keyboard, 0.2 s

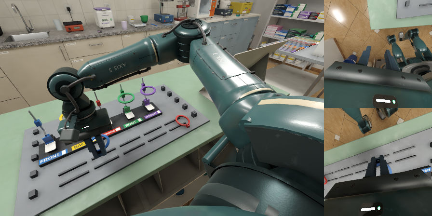R -180 361 233, 10 98 -16, -90 2 -44, 11. L -431 216 -35, 0 100 0, 97 0 23, 40. Base. Head -43 40. Camera 464, 0 64 77, 100 0 0

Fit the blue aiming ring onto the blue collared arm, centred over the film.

R> a21 r21 w9 i3 e16 l1 x11
